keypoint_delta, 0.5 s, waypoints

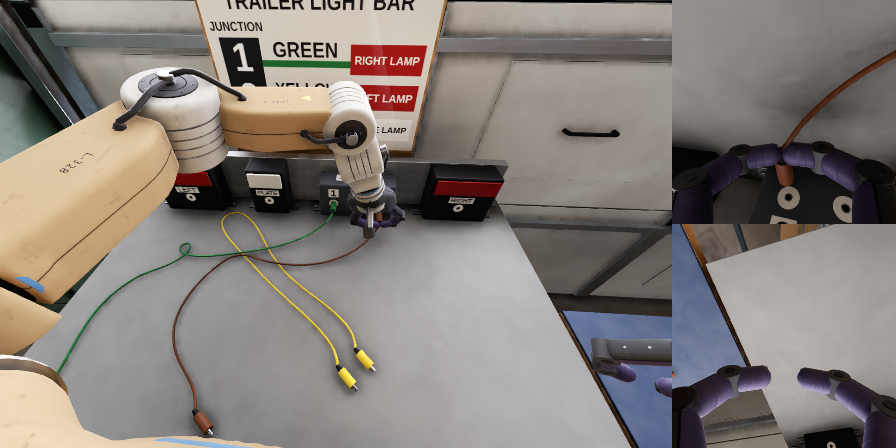R 297 298 76, 6 99 16, -94 0 35, 20, tips 0 -18 130, 0 18 130. L 99 441 427, 27 92 27, -96 25 13, 1, tips 0 7 130, 0 -10 130. Base. Head 21 45. Camera 478, 0 71 70, 100 0 0

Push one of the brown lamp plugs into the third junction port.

R500500500505500498496500501t500500500i500500500 L502499516503500498495502499t500492494i500512493 B500500500
